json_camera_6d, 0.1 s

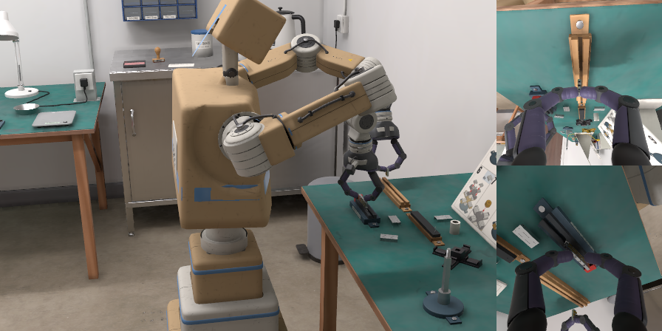R 303 90 1707, 8 90 43, -86 -16 49, 15, tips 0 -17 133, 0 15 131. L 405 20 1847, 9 99 -7, 99 -8 14, 0, tips 0 9 129, 0 -8 130. Base. Camera 729, -2 -94 -35
{"right": {"position": [0.303, 0.090, 1.707], "rotation": [-0.512, 0.407, -0.757, -0.855, -0.158, 0.493], "gripper": 0.015, "thumb": [0.000, -0.017, 0.133], "index": [0.000, 0.015, 0.131]}, "left": {"position": [0.405, 0.020, 1.847], "rotation": [-0.135, 0.078, 0.988, 0.987, -0.076, 0.141], "gripper": 0.000, "thumb": [0.000, 0.009, 0.129], "index": [0.000, -0.008, 0.130]}, "base": [0.000, 0.000, 0.000]}

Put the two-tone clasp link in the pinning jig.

{"right": {"position": [0.313, 0.078, 1.692], "rotation": [-0.511, 0.415, -0.753, -0.856, -0.162, 0.492], "gripper": 0.017, "thumb": [0.000, -0.018, 0.133], "index": [0.000, 0.015, 0.131]}, "left": {"position": [0.395, 0.026, 1.823], "rotation": [-0.135, 0.078, 0.988, 0.987, -0.075, 0.141], "gripper": 0.000, "thumb": [0.000, -0.002, 0.122], "index": [0.000, 0.010, 0.119]}, "base": [0.000, 0.000, 0.000]}
